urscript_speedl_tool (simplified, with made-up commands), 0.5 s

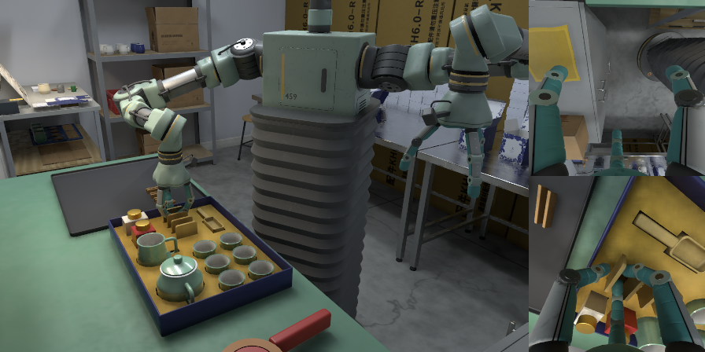R -241 507 986, -4 100 4, 52 6 -85, 19, tips 0 -20 146, 14 9 146, -14 9 146. L 344 276 702, 0 100 0, -88 0 47, 142, tips 0 82 147, 71 -41 147, -71 -41 147. Base. Camera 1456, 0 38 93, 100 0 0

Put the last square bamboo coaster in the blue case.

right: speedl(in_tool([0.000, -0.004, -0.066, -0.04, 0.00, 0.00]), a=5)
right: rq_move(217)
right: set_thumb([0.000, 0.000, 0.000])
right: set_index([0.000, 0.000, 0.000])
right: set_middle([0.000, 0.000, 0.000])
left: speedl(in_tool([0.000, 0.000, 0.000, 0.00, 0.00, 0.00]), a=5)
left: rq_move(0)
left: set_thumb([0.000, 0.000, 0.000])
left: set_index([0.000, 0.000, 0.000])
left: set_middle([0.000, 0.000, 0.000])
set_base([0.000, 0.000, 0.000])
